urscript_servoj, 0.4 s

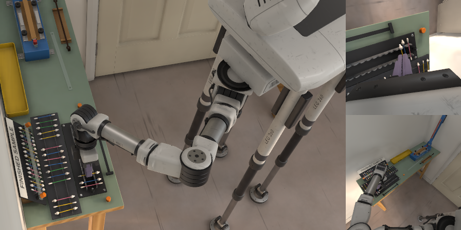R joints -34 103 96 107 92 96 129, 726 -89 848, 13 32 -94, 33 88 34, 1. Torso joints 549. Camera 1195 551 2441, -44 -34 -83, -77 62 15
servoj([-0.5907, 1.8026, 1.6709, 1.8644, 1.6004, 1.6795, 2.2515])
rq_move(252)
set_torso([0.549])

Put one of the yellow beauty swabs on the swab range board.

servoj([-0.5916, 1.7953, 1.6796, 1.8707, 1.6039, 1.6754, 2.2451])
rq_move(255)
